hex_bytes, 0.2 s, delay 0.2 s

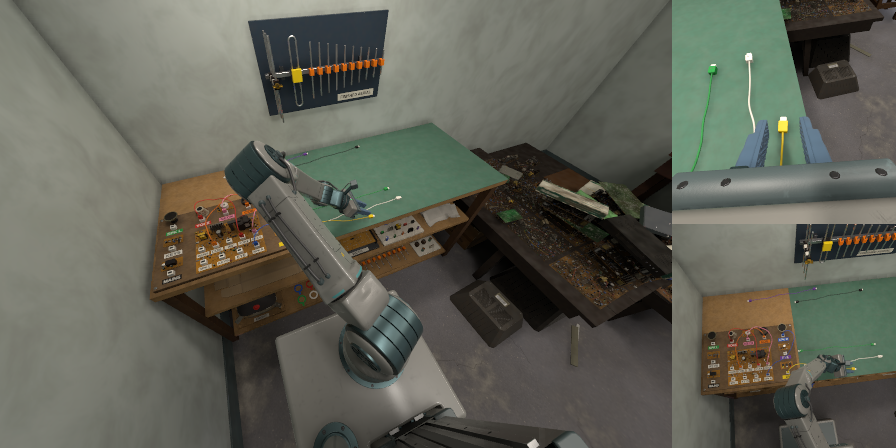R 120 676 617, 76 60 25, 31 0 -95, 34. Base. Camera 745, 0 78 62, 100 0 0

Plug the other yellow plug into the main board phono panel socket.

7997E68CD7AF7FB815C8F800800800
